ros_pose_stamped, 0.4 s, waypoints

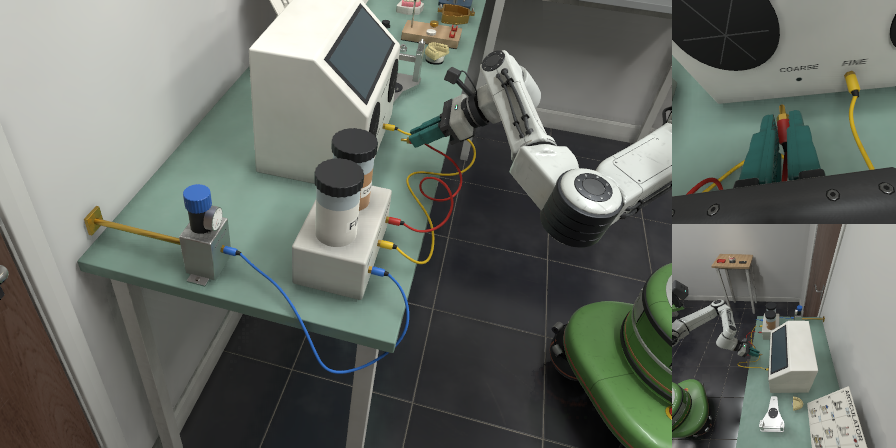R 771 -260 954, 69 -37 -62, -43 -90 6, 13. Base. Camera 1211 721 1644, -20 -72 -67, -97 23 4
pose: {position: {x: 0.7710, y: -0.2605, z: 0.9540}, orientation: {x: 0.882, y: -0.186, z: 0.415, w: 0.123}}
gripper: {position: 0.0127}
base: {forward: 0.0000, left: 0.0000, turn_left: 0.000}

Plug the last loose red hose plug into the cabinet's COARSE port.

pose: {position: {x: 0.7893, y: -0.2952, z: 0.9203}, orientation: {x: 0.868, y: -0.222, z: 0.430, w: 0.111}}
gripper: {position: 0.0000}
